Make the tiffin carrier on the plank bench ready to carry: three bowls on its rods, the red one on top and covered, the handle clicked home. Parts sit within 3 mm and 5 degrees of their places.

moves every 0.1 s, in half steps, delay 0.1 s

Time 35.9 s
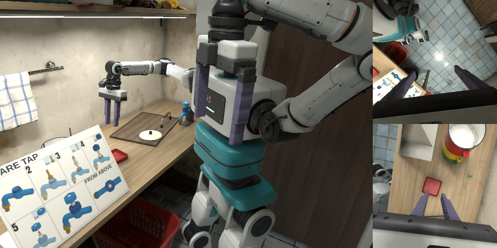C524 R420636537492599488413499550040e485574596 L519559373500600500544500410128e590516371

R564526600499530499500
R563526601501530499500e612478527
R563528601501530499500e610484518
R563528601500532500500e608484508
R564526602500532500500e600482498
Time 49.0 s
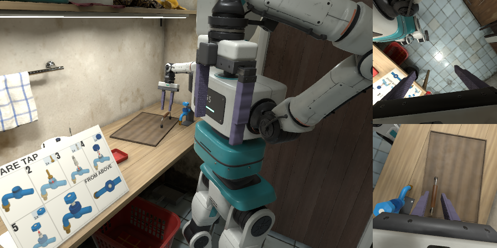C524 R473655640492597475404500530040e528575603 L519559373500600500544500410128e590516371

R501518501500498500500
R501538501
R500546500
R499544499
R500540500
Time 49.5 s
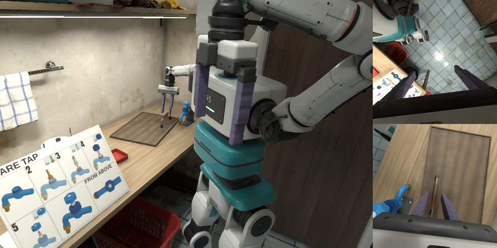C524 R474663640492596475404500529040e526579603 L519559373500600500544500410128e590516371

R500532500e494522500
R500518500
R500506500
hold
R500500500500500500460
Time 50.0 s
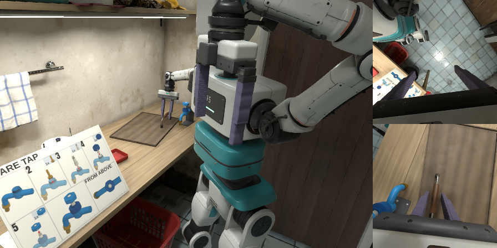C524 R474668640492597475404500529040e526582603 L519559373500600500544500410128e590516371

hold
hold
hold
hold
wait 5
R500474500
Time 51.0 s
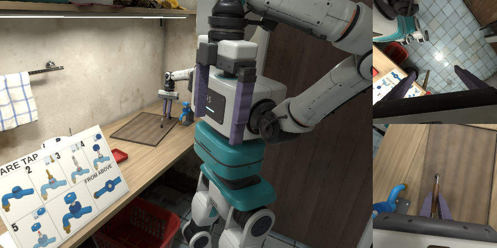C524 R474668640492597475404500529016e526582603 L519559373500600500544500410128e590516371

R499448499
R497426492
R490414478
R473422452e527466494
R457438425
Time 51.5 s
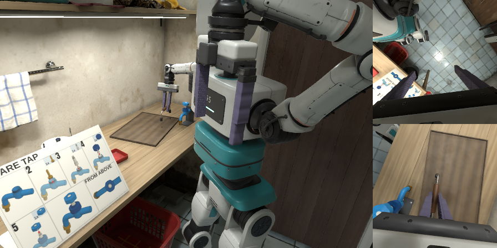C524 R472653638492597476404500529016e529574602 L519559373500600500544500410128e590516371

R448456408
R443468401
R440472399499498501500
R443472399e487494502
R443474399e478498504
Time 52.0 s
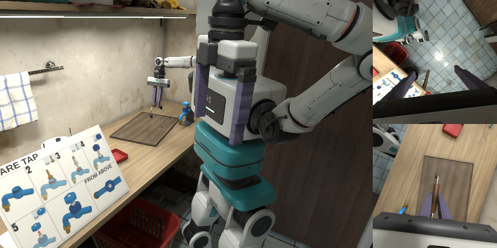C524 R458641614493597476404500528016e532567601 L519559373500600500544500410128e590516371

R442474400e466494505
R442474400497498500500e458496505
R442472400e452502506
R442472400e441502504
R443474399e435504501
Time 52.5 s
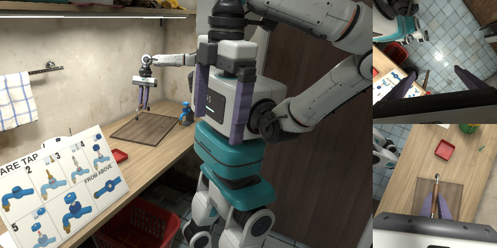C524 R442634586493597475404500527016e522566603 L519559373500600500544500410128e590516371

R443474399e429508499
R443472401499498501500e422514495
R443472401
R442472400
R442474400
